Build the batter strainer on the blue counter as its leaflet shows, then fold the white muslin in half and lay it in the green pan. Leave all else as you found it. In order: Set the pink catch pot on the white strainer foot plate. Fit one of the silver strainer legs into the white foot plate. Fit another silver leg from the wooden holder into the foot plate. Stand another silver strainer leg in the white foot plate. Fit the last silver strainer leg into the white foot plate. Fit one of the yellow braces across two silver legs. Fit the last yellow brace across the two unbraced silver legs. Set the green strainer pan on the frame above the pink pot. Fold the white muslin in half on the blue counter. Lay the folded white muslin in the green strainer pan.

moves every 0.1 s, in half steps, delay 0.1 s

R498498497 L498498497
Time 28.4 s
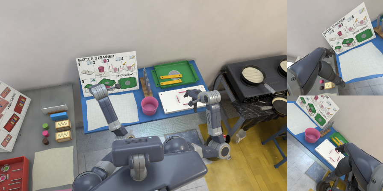C556 R578793438500600500460500592096t515488623i521606624m504606625r487607622l472604602e610798366 L444783440500600500540500408096t515512623i521394624m504394625r487393622l472396602e482785370

hold
Ri501500500r500489501l500498501
R501498497i502500500m501500500r500458494l502476507 L501500497
Ri502500500m502500500r502437467l506446496
Rm502500500r503451448l507440468
Rr502479458l505463455
Rl501490466
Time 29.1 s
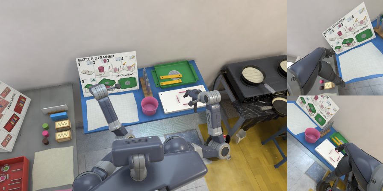C556 R578793438500600500460500592096t515488623i523605624m506606625r489542589l477548596e610798366 L444783440500600500540500408096t515512623i521394624m504394625r487393622l472396602e482785370

hold
Rr500500498l500502495
R498492497r500500498l500501497 L498494497
R498480497r500500498l501500498e500482500 L498480497e500482500
R498464497r500500498e500466500 L498462497e500464500
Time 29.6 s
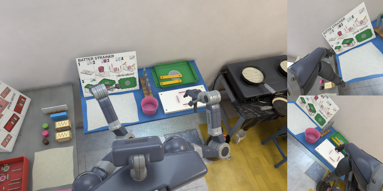C556 R578792438500600500460500592096t515488623i523606624m506606625r490540569l478539561e610797366 L444782440500600500540500408096t515512623i521394624m504394625r487393622l472396602e482785370

R499452496r500500498e499456503 L499452496e498454501
R499446496e502452506 L499448496e499452503
R499454498r500501499e501458504 L499454498e498456501
R499460498e498462501 L499460498e498460501
R499462498e499462498 L498464497e499462498
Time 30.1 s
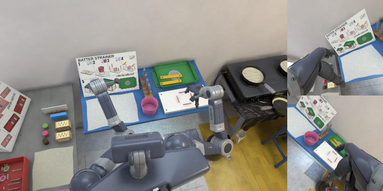C556 R578780438500600500460500592096t515488623i523606624m506606625r490540567l479539560e610786367 L444770440500600500540500408096t515512623i521394624m504394625r487393622l472396602e482773370

R498472497e497470495 L498472497e502470496
hold
L499498496
hold
hold
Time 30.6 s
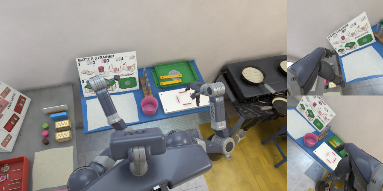C556 R578775438500600500460500592096t515488623i523606624m506606625r490540567l479539560e610780366 L444765440500600500540500408096t515512623i521394624m504394625r487393622l472396602e482768370

hold
R499496496
L498496497
L494494499502502499500
L491494501504502499500e487504506
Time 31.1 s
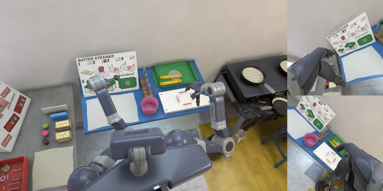C556 R578775438500600500460500592096t515488623i523606624m506606625r490540567l479539560e610780366 L444764440500600500540500408096t515512623i521394624m504394625r487393622l472396602e482767370

L488492503506502498500e481508508
L483488504508504497500e475508510
L480484506509506496500e473504511
L476482507511508498500e466504514
L476478507512510499500e458510514
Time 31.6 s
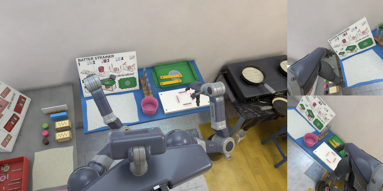C556 R578775438500600500460500592096t515488623i523606624m506606625r490540567l479539560e610780366 L440762442502600507536505407096t515512623i521394624m504394625r487393622l472396602e477769372

L474478508513510498500e451512514
L471476507513512498500e450512512
L469476504514514500500e443512512
L468474500514516500500e436514509
L469474497516520502500e432514507
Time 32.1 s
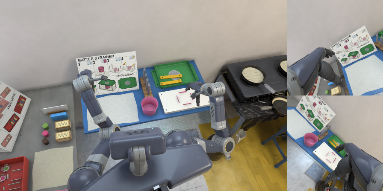C556 R578775438500600500460500592096t515488623i523606624m506606625r490540567l479539560e610780366 L433755445504598518525517405096t515512623i521394624m504394625r487393622l472396602e463772376

L468476495514522503500e429516502
L467478491515522504500e424516498
L464476486514522507500e415516492
L458478478514522510500e406516486
L452482472512522514500e402514480
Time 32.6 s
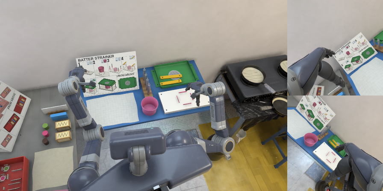C556 R578775438500600500460500592096t515488623i523606624m506606625r490540567l479539560e610780366 L424749444503595530503530405096t515512623i521394624m504394625r487393622l472396602e442776376

L450488466510524515500e398512470
L453496459507524517500e398512460
L454504454504522517500e403510452
L452510450500520517500e404508444
L446514449498516518500e409504436
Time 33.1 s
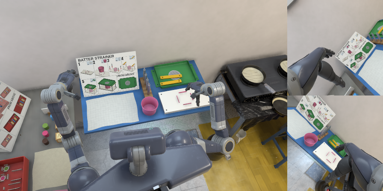C556 R578775438500600500460500592096t515488623i523606624m506606625r490540567l479539560e610780366 L410748434495593537478535409096t515512623i521394624m504394625r487393622l472396602e415779367

L440518447496512519500e413500428
L436524444493508519500e418496422
L436530442492506517500e427498417
L440536437490506517500e436498413
L445542433486506512500e446496409
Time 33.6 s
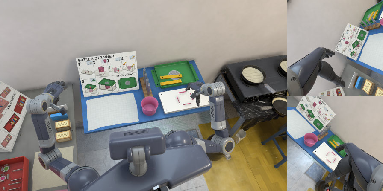C556 R578775438500600500460500592096t515488623i523606624m506606625r490540567l479539560e610780366 L393755419481593532464524410096t515512623i521394624m504394625r487393622l472396602e391780346

L451546432486506507500e453496406
L456550428485506506500e462496405
L461552428482506502500e471494406
L468552428484506498500e479494408
L474552426485504496500e487496410
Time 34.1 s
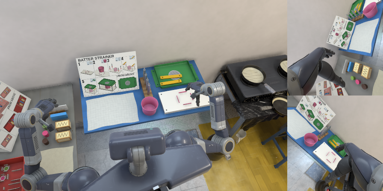C556 R578775438500600500460500592096t515488623i523606624m506606625r490540567l479539560e610780366 L381769400476595520457508410096t515512623i521394624m504394625r487393622l472396602e379779320

L478550425486504493500e493494415
L485546428486502490500e499494421
L490544432488502489500e504494425
L494542434488502489500e508494429
L497538439489500488500e511496437
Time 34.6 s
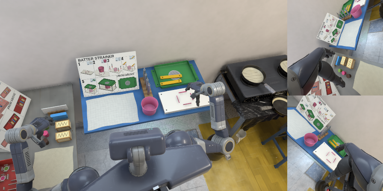C556 R578775438500600500460500592096t515488623i523606624m506606625r490540567l479539560e610780366 L376783380484598508455500411096t515512623i521394624m504394625r487393622l472396602e378778296

L502532446492500488500e512496443
L502528450495500489500e514496449
L504524456495498489500e514496457
L506520462495498489500e513496465
L505516468496500491500e510494469
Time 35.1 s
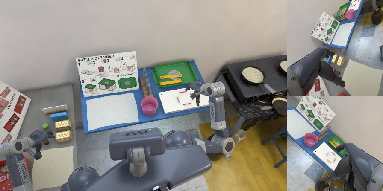C556 R578775438500600500460500592096t515488623i523606624m506606625r490540567l479539560e610780366 L377791366495600502455499410096t515512623i521394624m504394625r487393622l472396602e382777280

L505512475498500494500e509498477
L505508482499500496500e507500486
L504504488e504498492
L501500494499500498500
L501500497
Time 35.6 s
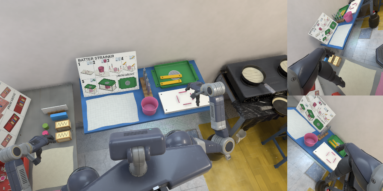C556 R578775438500600500460500592096t515488623i523606624m506606625r490540567l479539560e610780366 L379794361500600500455500411096t515512623i521394624m504394625r487393622l472396602e384777274

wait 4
L501498497
hold
L501498497
hold
hold
R478508489501494502500t500505501i500492501m500495500 L501500497t500495501i500504501m500505500r500505500l500503502
R453516476502486503500t500512501i500485501m500488500 Lt500489501i500512501m500512500r500512500l500509505
R432524464503480505500t500512501i501486500m500488500 Lt500488501i500514501m500512500r500512500
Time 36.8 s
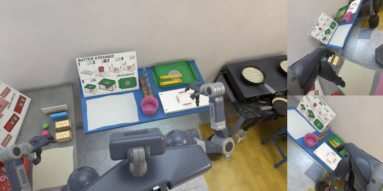C556 R576776437500600500458500591096t515489623i523603625m506605625r490540567l479539560e609781366 L379794361500600500455500411096t515511623i521396625m504395625r488395622l472396603e384776274

R419528458502476506500t500513500i501489500m500488500e481540493 L501502497t500487500i500511500m500512500r500512500l501509504
R413530457503474508500t500512500i500488500m500488500e478538493 Lt500488500i500511500m500512500r500512500l501510503
R413532457503474508500t500513500i500487500m500488500e475540495 Lt500488500i500511500m500512500r500512500l500510502
R415532456503474508500t500512500i500488500m500488500e472542497 L501500497t500488500i500511500m500512500r500512500l500512501
R413530457503474508500t500511500i500495500m500488500e470542499 Lt500489500i500511500m500512500r500512500l500512500
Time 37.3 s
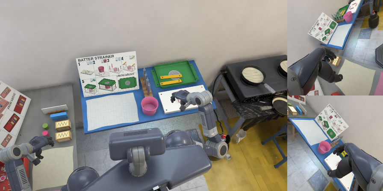C556 R554784427494600502439495579057t515510624i524580625m506584625r490540567l479539560e603792365 L379794361500600500455500411059t515491624i521417626m504416625r488415622l473413609e385777274

R413530457503474508500t500510500i500495500m500490500e467540501 L502502499t500492500i500505500m500505500r500505500l500504500
R415532456503474508500t500502500i500496500m500495500e464538497 Lt500498500i500504500m500504500r500504500l500504500
R415532456503476508500t500503500m500497500 L501502497t500502500m500501500
R413530457503476508500m500498500r500500499l500500499 Lt500496499i500505499m500503499
R414530459503474508500t501509498i499496499m500495498r500500497l500500498 L502502499t500498500i500501500m500501500
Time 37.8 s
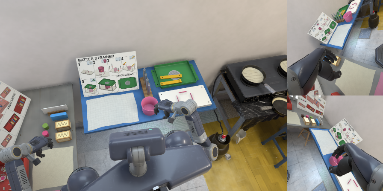C556 R529793415487599503422488562035t515521624i524571625m506571625r490540567l479539560e594803364 L379795361500600500455500411039t515481625i521427626m504427625r488426622l472424609e385777274

R414532459503474508500t500502500i500499500m500499500r500500499l500501500 Lt500495500i500502500m500501500
R416532458503474508500t500499500i500501500m500501500r500500501l500500501e460530498 L502500499t500500501i500498500
R415530456503474508500e463524499 L501500497500498500500t500501500i500499500
R416530458503476508500e460524498 L502500496
R416530458503476508500 L503502498
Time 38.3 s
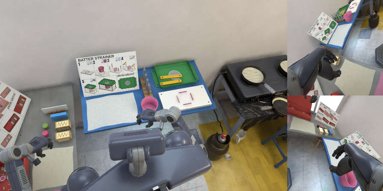C556 R504801404480598501411481541031t515524624i524570625m506570625r490540566l479539560e583812364 L378795361500600500456500410035t515478625i521428625m504428625r488427622l472425609e385778274

R414530459503474508500
R414532459503474508500
R414532459503476508500 L502500499
R414532459503476508500
R415532461503474508500 L502500499
